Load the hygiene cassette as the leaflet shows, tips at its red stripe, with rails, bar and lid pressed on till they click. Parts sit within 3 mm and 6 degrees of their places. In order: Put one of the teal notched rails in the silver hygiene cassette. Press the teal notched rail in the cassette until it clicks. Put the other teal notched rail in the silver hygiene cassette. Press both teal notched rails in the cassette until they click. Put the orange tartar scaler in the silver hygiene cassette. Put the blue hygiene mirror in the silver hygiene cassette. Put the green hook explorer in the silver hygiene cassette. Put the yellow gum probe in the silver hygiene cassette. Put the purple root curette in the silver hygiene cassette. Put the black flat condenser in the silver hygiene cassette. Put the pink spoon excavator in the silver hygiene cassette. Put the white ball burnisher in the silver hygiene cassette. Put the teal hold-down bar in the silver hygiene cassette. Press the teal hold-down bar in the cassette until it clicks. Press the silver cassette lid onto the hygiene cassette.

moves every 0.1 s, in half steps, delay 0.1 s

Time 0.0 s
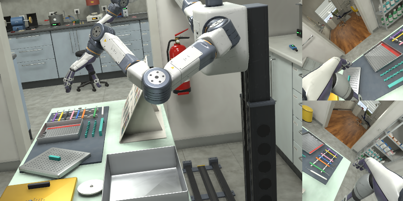C518 R433579750500600500400500494096t515488623i521606624m504606625r487607622l472604602e527518795 L424602625500600500600500506096t515512623i521394624m504394625r487393622l472396602e495595571

hold
B500501503
B500503510
B500505520
B500508530
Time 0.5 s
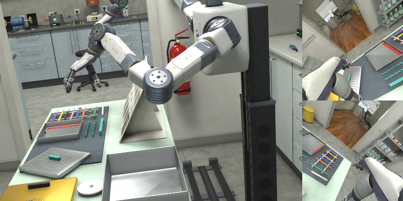C518 R431579747500600500400500492096t515488623i521606624m504606625r487607622l472604602e525518794 L425602622500600500600500508096t515512623i521394624m504394625r487393622l472396602e497595570

B500511539
B501513548
B502515556
B502518564
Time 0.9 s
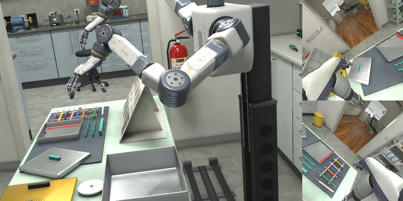C518 R425579727500600500402500481096t515488623i521606624m504606625r487607622l472604602e512518784 L432602602500600500598500519096t515512623i521394624m504394625r487393622l472396602e509595558

B503520569
B505521573
B506522576
B508523580
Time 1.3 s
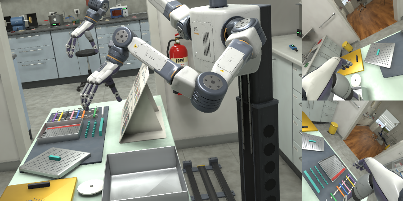C518 R417579681500600500409500459096t515488623i521606624m504606625r487607622l472604602e491518760 L452602561500600500591500541096t515512623i521394624m504394625r487393622l472396602e534595538

B509522581
B510521581
B512520580
B512519575
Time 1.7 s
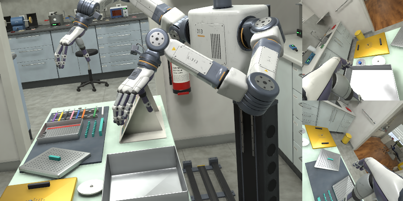C518 R417579637500600500420500440096t515488623i521606624m504606625r487607622l472604602e471518726 L477602527500600500580500560096t515512623i521394624m504394625r487393622l472396602e567595521

B512517571
B512514567
B512512561
B511511554
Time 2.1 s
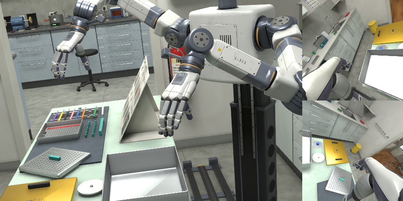C518 R426579589500600500436500423096t515488623i521606624m504606625r487607622l472604602e458518693 L511602497500600500564500577096t515512623i521394624m504394625r487393622l472396602e596595513

B509509545
B508506537
B506504527
B503503518
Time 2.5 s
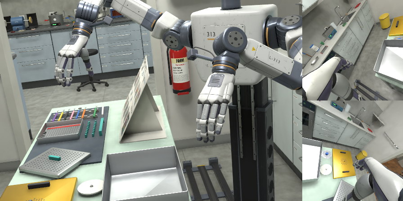C518 R434579564500600500447500415096t515488623i521606624m504606625r487607622l472604602e452518669 L530602484500600500553500585096t515512623i521394624m504394625r487393622l472396602e614595512

hold
hold
hold
hold
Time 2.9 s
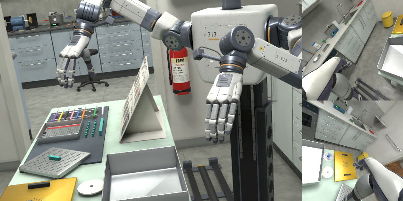C518 R436579561500600500449500414096t515488623i521606624m504606625r487607622l472604602e451518665 L533602483500600500551500586096t515512623i521394624m504394625r487393622l472396602e618595512

hold
hold
hold
hold
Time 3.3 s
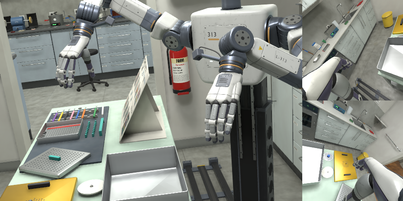C518 R436579561500600500449500414096t515488623i521606624m504606625r487607622l472604602e451518665 L533602483500600500551500586096t515512623i521394624m504394625r487393622l472396602e618595512

hold
Rm500499500
Ri498500500m500488501r500494501l500499500
Ri496500500m500457488r500467498l502482507
Ri495500500m502442464r502438474l505451500
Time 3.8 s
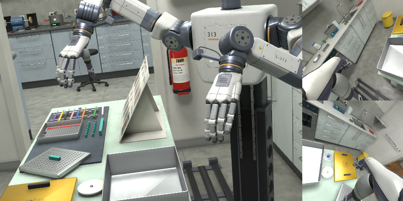C518 R435579561500600500449500414096t515488623i521606624m504606625r487607622l472604602e451518665 L533602483500600500551500586096t515512623i521394624m504394625r487393622l472396602e618595512

Rm502455454r502444453l507437475
Ri498500500m502479465r503468451l505455455
Rl503483458
Rm500498493r500499491l500499479
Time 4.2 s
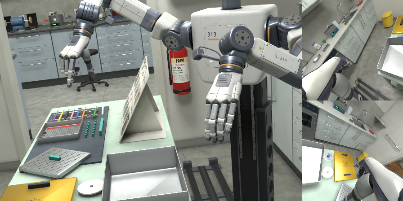C518 R435579561500600500449500414072t515488623i516604624m506545582r490541579l478539582e451518665 L533602483500600500551500586096t515512623i521394624m504394625r487393622l472396602e618595512

Rm500500495r501500498l501500496
R499506510500502500500t500510501i500490501r500501496l501501498
R495518528502508499500t500512501i500489501r500501496
R491528549501514497500t500514501i500487501
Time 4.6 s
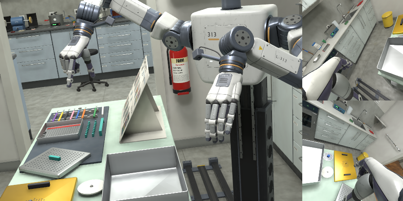C518 R435579562500600500448500414069t515490624i516603625m506544575r490540569l479538562e451518665 L533602483500600500551500586096t515512623i521394624m504394625r487393622l472396602e618595512

R489538566501518497500t500512500i500487500l500500499
R488544578501520497500t500513500i500486500
R486550586503524496500t500513500i500488500
R485552588503526498500t500512500i500488500
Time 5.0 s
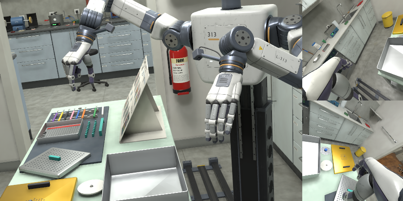C518 R434586573502600500440501420046t515505624i516587625m506544574r490540566l479539560e450524676 L533602483500600500551500586096t515512623i521394624m504394625r487393622l472396602e618595512

R484556591503526498500t500510500i500488500e508558571
R487556592503524496500t500509500i500488500e523536565
R487556592504526495500t500509500i500489500e538498559
R485554593505526497500t500509500
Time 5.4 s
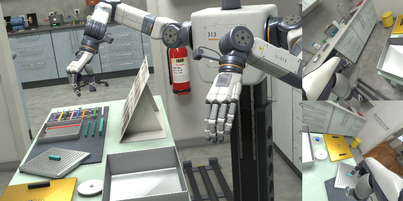C518 R431597591504600501426504433024t515519624i516572625m506544574r490540566l479539560e452536692 L533602483500600500551500586096t515512623i521394624m504394625r487393622l472396602e618595512

R485554596503526498500t500510500i500495500
R486554595503526498500t500502499i500496499
R484556594503526496500t501510497i502487496m500500498r500500498l500500498
R483556592503526496500t500502499i500497499m501500500r500500499l501500500
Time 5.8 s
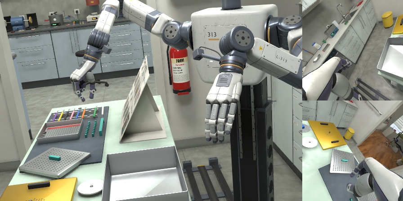C518 R427610614507600502414507450008t515530624i516562625m506543574r490540566l479539560e463529701 L533602483500600500551500586096t515512623i521394624m504394625r487393622l472396602e618595512

R485554593503526496500t501511497i501491497m500500498r500500498l500500499
R485554593503526498500t501518494i502486494m500500497r500500497l500500498
R484554591503526498500t499498502i499505502m500500501r500500501l500500501
R484554591503526496500t499494502i499506502m500500501r500500501l500500501
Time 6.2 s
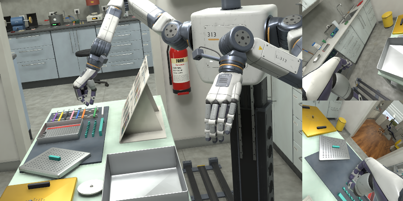C518 R424622634510599501406510468000t516540621i517551622m506544572r490540564l479539558e469525705 L533602483500600500551500586096t515512623i521394624m504394625r487393622l472396602e618595512

R485556593503526496500t499492503i498509503m500500502r500500502
R487558587503524498500t500496501m500500501r500500501l500500501
R487560579503520498500
R491556558503516498500
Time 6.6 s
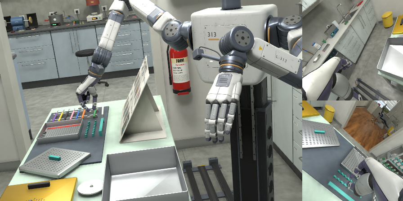C518 R422633651513599501402513484003t515534624i516559625m506544573r490540565l478539559e472527708 L533602483500600500551500586096t515512623i521394624m504394625r487393622l472396602e618595512

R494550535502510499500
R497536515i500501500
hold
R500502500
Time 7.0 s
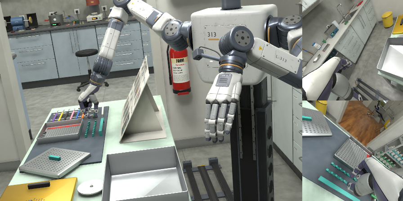C518 R420645662514599500401514494004t515533624i516560625m506544574r490540566l478539560e469532710 L533602483500600500551500586096t515512623i521394624m504394625r487393622l472396602e618595512

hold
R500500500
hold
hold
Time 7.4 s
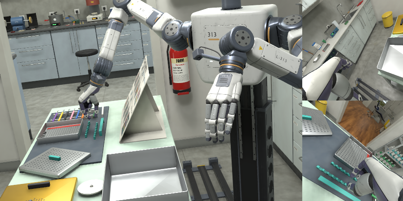C518 R420645662514599501401514494005t515533624i516561625m506544574r490540566l478539560e469533710 L533602483500600500551500586096t515512623i521394624m504394625r487393622l472396602e618595512

hold
R502502492507500501500
R505502484515500503500
R508504473523500508500
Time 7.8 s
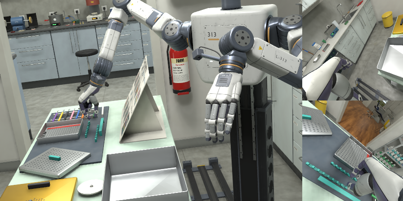C518 R420645662513599501401514494005t515533624i516561625m506544574r490540566l478539560e469533709 L533602483500600500551500586096t515512623i521394624m504394625r487393622l472396602e618595512

R509506467529498511500
R512508464534496511500
R512508464536498512500
R511510462536498512500
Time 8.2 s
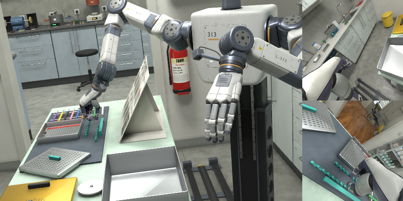C518 R421646656507597522400508495005t515533624i516561625m506544574r490540566l478539560e461540705 L533602483500600500551500586096t515512623i521394624m504394625r487393622l472396602e618595512

R509514463535498510500
R510518469530498508500
R508518477523498508500
R504512491
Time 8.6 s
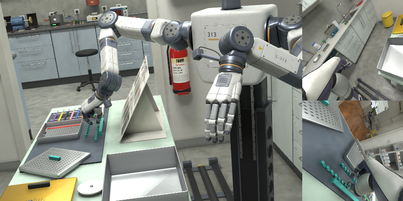C518 R423648649499589545400502494005t515533624i516561625m506544574r490540566l478539560e449556697 L533602483500600500551500586096t515512623i521394624m504394625r487393622l472396602e618595512

hold
hold
R502500499
R501502497
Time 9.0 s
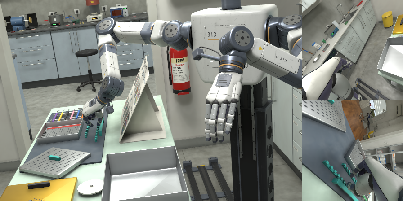C518 R424650648497587549400500494005t515533624i516561625m506544574r490540566l478539560e448561695 L533602483500600500551500586096t515512623i521394624m504394625r487393622l472396602e618595512

R502516492502502499500
R505530488
R504538491
R502538499
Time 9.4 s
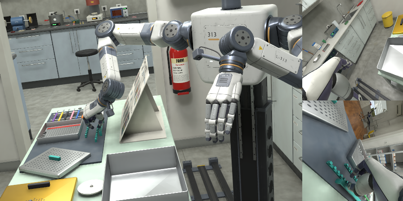C518 R425653646498587550400500495004t513533624i516561625m506544574r490540566l478539560e446564693 L533602483500600500551500586096t515512623i521394624m504394625r487393622l472396602e618595512

R501536506t507499501
R497530511t512498502
Rt513497503
Rt515496503
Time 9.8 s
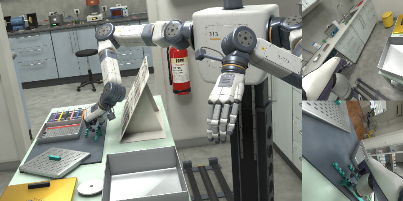C518 R425654644498586551400500495002t503535622i516561625m506544574r490540566l478539560e445567691 L535602483500600500551500586096t515512623i521394624m504394625r487393622l472396602e618595512

R496524514t517497503
R499508514t519497503
R499488510498500501500t521496503
R498472485t522496502
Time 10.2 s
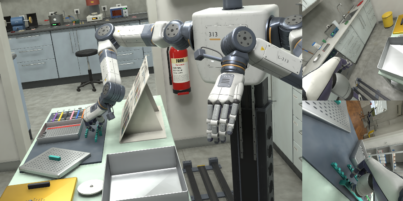C518 R425654645498586551400501495002t507535623i516561625m506544574r490540566l478539560e446566692 L534602483500600500551500586096t515512623i521394624m504394625r487393622l472396602e618595512

R500466459t518496501
R503482452t504499500
R504502461t491501500
R500510479t488502499
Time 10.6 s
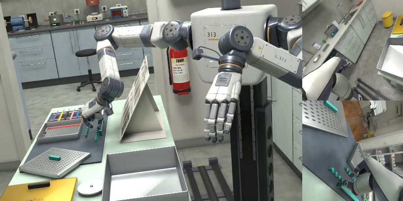C518 R425649639498586550400500495007t529530625i516561625m506544574r490540566l478539560e445568690 L533602483500600500551500586096t515512623i521394624m504394625r487393622l472396602e618595512

Rt490502499
hold
hold
R502516499
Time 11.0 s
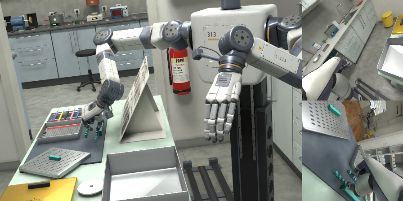C518 R425650637498586550400500495005t517533624i516561625m506544574r490540566l478539560e444571689 L533602483500600500551500586096t515512623i521394624m504394625r487393622l472396602e618595512

R502532499
R502538499497500499500
R500534500
R500522500
